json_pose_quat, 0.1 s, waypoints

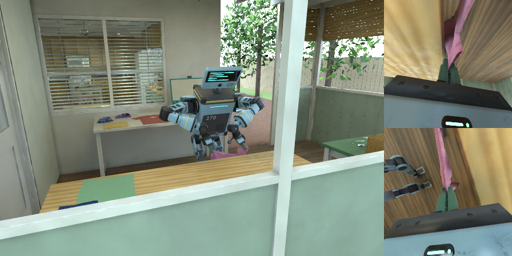R 426 -186 838, 5 31 -95, 99 -17 -1, 3. L 480 81 839, 9 49 -87, -99 17 0, 3. Base. Camera 2146 -952 1547, -91 32 -26, 34 94 -2
{"right": {"position": [0.426, -0.186, 0.838], "rotation": [0.105, -0.755, -0.636, -0.119], "gripper": 0.003}, "left": {"position": [0.480, 0.081, 0.839], "rotation": [0.200, -0.622, 0.739, 0.165], "gripper": 0.003}, "base": [0.000, 0.000, 0.000]}

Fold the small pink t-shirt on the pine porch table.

{"right": {"position": [0.449, -0.185, 0.836], "rotation": [0.101, -0.755, -0.637, -0.119], "gripper": 0.000}, "left": {"position": [0.498, 0.084, 0.837], "rotation": [0.202, -0.625, 0.737, 0.161], "gripper": 0.000}, "base": [0.001, 0.000, 0.000]}
